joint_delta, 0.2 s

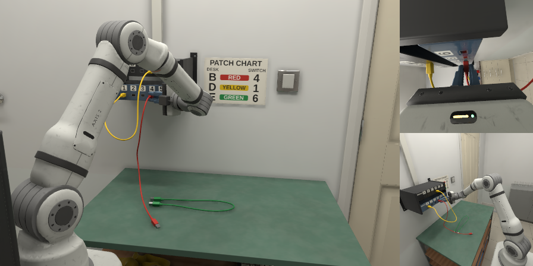R joints 24 29 97 92 86 -36, 664 -25 1195, 47 88 -1, 0 -1 -100, 12. Torso joints 481. Base. Camera -507 -427 1380, 95 18 -25, 19 -98 1

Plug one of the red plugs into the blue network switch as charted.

R492512482511486505488 B500500500
